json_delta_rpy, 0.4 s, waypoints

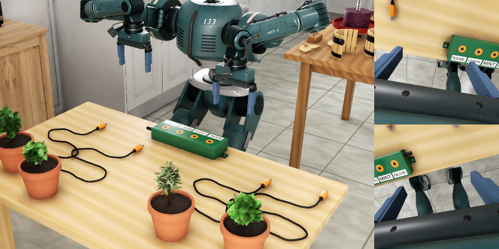R 413 -52 998, 0 0 -100, 0 -100 0, 110. L 445 372 975, 0 0 -100, 0 -100 0, 110. Base. Camera 1678 1102 1613, -72 -53 -44, -60 80 1

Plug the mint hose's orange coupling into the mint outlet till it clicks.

{"right": {"position": {"x": -0.1, "y": 0.0, "z": 0.1}}, "base": {"forward": 8.1, "left": 67.0, "turn_left": 0.8}}
